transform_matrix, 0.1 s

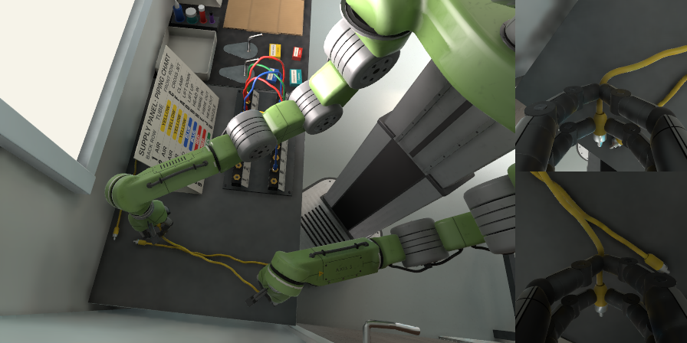R 637 -231 857, 3 9 -100, 100 -8 2, 0, tips 19 -3 146, 18 6 148, -18 10 146, -18 -12 146. L 447 83 853, 9 2 -100, 2 -100 -2, 0, tips 19 3 146, 18 -7 147, -18 -12 145, -18 11 145. Base. Camera 521 81 1776, -23 -31 -92, -85 53 3
right matrix: 0.082 0.996 0.029 0.637 0.992 -0.084 0.093 -0.231 0.095 0.021 -0.995 0.857; gripper: 0.000; thumb: 0.019 -0.003 0.146; index: 0.018 0.006 0.148; middle: -0.018 0.010 0.146; ring: -0.018 -0.012 0.146
left matrix: 0.995 0.022 0.094 0.447 0.020 -1.000 0.022 0.083 0.095 -0.020 -0.995 0.853; gripper: 0.000; thumb: 0.019 0.003 0.146; index: 0.018 -0.007 0.147; middle: -0.018 -0.012 0.145; ring: -0.018 0.011 0.145
base: 0.000 0.000 0.000

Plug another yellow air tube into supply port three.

right matrix: 0.045 0.994 0.102 0.649 0.980 -0.064 0.191 -0.231 0.196 0.091 -0.976 0.879; thumb: 0.019 0.029 0.122; index: 0.018 -0.042 0.106; middle: -0.018 -0.037 0.109; ring: -0.018 0.035 0.110
left matrix: 0.976 -0.068 0.208 0.442 -0.083 -0.995 0.063 0.076 0.202 -0.079 -0.976 0.866; thumb: 0.019 -0.030 0.121; index: 0.018 0.041 0.106; middle: -0.018 0.033 0.111; ring: -0.018 -0.032 0.112
